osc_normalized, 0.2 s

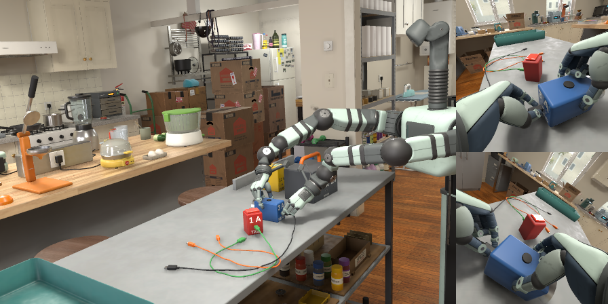R 677 -140 55, -13 29 -95, 85 53 5, 37, tips 9 0 104, 12 62 105, 5 38 53, -9 36 46. L 627 -86 36, 37 -55 -75, -78 -62 7, 0, tips 12 -31 103, 13 -50 105, 6 -38 53, -8 -36 47. Base. Camera 1226 1292 573, -27 -94 -20, -95 29 -7

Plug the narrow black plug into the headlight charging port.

[-0.001, 0.002, 0.001, 0.000, 0.000, 0.000, 0.46, 0.000, 0.000, 0.000, 0.000, 0.000, 0.000, 0.000, 0.000, 0.000, 0.000, 0.000, 0.000, 0.013, -0.028, 0.000, 0.000, 0.000, 0.000, 1.00, 0.000, 0.000, 0.000, 0.000, 0.000, 0.000, 0.000, 0.000, 0.000, 0.000, 0.000, 0.000, 0.000, 0.000, 0.000]
